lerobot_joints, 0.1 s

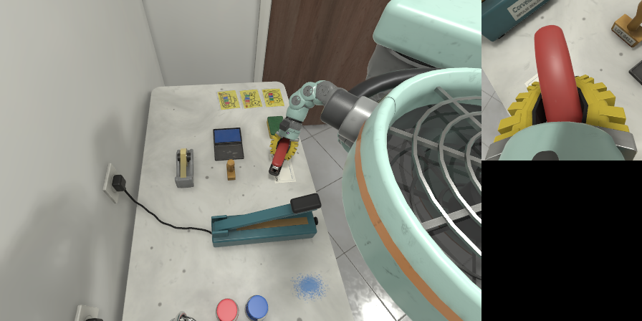R joints 10 1 32 21 103 -37 69, 442 -40 71, -16 67 -73, 97 24 0, 20. Torso joints 621. Camera 241 464 797, 33 -45 -83, -78 -63 3
{"j1.pos": 9.9, "j2.pos": 1.1, "j3.pos": 31.7, "j4.pos": 21.2, "j5.pos": 103.1, "j6.pos": -36.6, "j7.pos": 69.2, "grip.pos": 23, "t1.pos": 620.5}

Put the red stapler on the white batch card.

{"j1.pos": 8.6, "j2.pos": 0.4, "j3.pos": 30.9, "j4.pos": 19.9, "j5.pos": 100.0, "j6.pos": -35.8, "j7.pos": 63.7, "grip.pos": 8, "t1.pos": 620.6}
